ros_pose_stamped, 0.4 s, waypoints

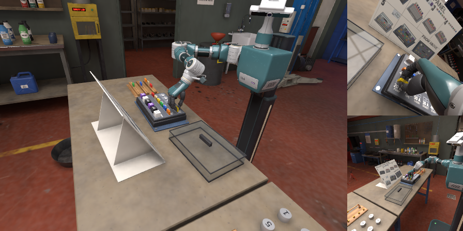R 521 -38 70, -2 0 -100, 100 0 -2, 4, tips 15 35 124, 23 54 125, 7 54 125, -10 43 56, -22 42 51. Base. Camera 940 694 545, -41 -74 -53, -89 46 5
pose: {position: {x: 0.5210, y: -0.0385, z: 0.0700}, orientation: {x: -0.706, y: -0.708, z: 0.008, w: 0.007}}
gripper: {position: 0.0041}
thumb: {thumb_x: 0.0154, thumb_y: 0.0350, thumb_z: 0.1239}
index: {index_x: 0.0232, index_y: 0.0542, index_z: 0.1253}
middle: {middle_x: 0.0067, middle_y: 0.0540, middle_z: 0.1250}
ring: {ring_x: -0.0104, ring_y: 0.0430, ring_z: 0.0558}
little: {little_x: -0.0220, little_y: 0.0415, little_z: 0.0511}
base: {forward: 0.0000, left: 0.0000, turn_left: 0.000}

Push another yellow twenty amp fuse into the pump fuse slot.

pose: {position: {x: 0.5212, y: -0.0389, z: 0.0645}, orientation: {x: -0.706, y: -0.708, z: 0.009, w: 0.007}}
gripper: {position: 0.0000}
thumb: {thumb_x: 0.0184, thumb_y: 0.0610, thumb_z: 0.1129}
index: {index_x: 0.0212, index_y: 0.0411, index_z: 0.1203}
middle: {middle_x: 0.0047, middle_y: 0.0409, middle_z: 0.1180}
ring: {ring_x: -0.0107, ring_y: 0.0425, ring_z: 0.0560}
little: {little_x: -0.0213, little_y: 0.0406, little_z: 0.0520}
base: {forward: 0.0001, left: 0.0000, turn_left: 0.000}
